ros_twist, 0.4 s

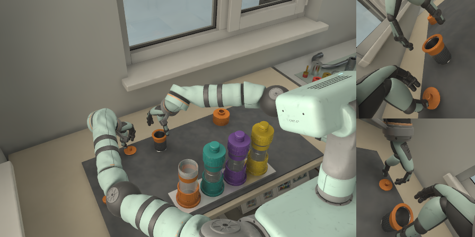R 646 130 112, 0 0 -100, 94 34 0, 72, tips 13 -3 105, 18 82 105, 3 82 105. L 683 239 60, 0 0 -100, -64 77 0, 29, tips 13 -19 104, 18 -60 105, 4 -60 105. Base. Camera -157 447 886, 68 -34 -65, -46 -89 -3

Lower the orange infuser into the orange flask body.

right_twist: {linear: {x: 0.001, y: 0.000, z: -0.005}, angular: {x: 0.00, y: 0.00, z: 0.00}}
right_gripper: {position: 0.072}
right_thumb: {thumb_x: 0.000, thumb_y: 0.000, thumb_z: 0.000}
right_index: {index_x: 0.000, index_y: 0.000, index_z: 0.000}
right_middle: {middle_x: 0.000, middle_y: 0.000, middle_z: 0.000}
left_twist: {linear: {x: 0.000, y: -0.001, z: 0.000}, angular: {x: 0.00, y: 0.00, z: 0.00}}
left_gripper: {position: 0.028}
left_thumb: {thumb_x: 0.000, thumb_y: 0.000, thumb_z: 0.000}
left_index: {index_x: 0.000, index_y: 0.000, index_z: 0.000}
left_middle: {middle_x: 0.000, middle_y: 0.000, middle_z: 0.000}
cmd_vel: {linear: {x: 0.000, y: 0.000}, angular: {z: 0.000}}
